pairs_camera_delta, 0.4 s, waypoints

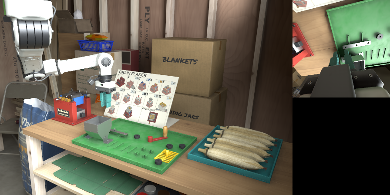R -208 35 1338, -2 96 27, 84 16 -51, 22. Base. Camera 544, 2 -96 -27

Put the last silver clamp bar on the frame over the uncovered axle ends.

position x=+53 y=+33 z=-56 rotation rx=+0.0 ry=+0.4 rz=+0.1 | base forward=+0 left=+0 turn_left=+0.0
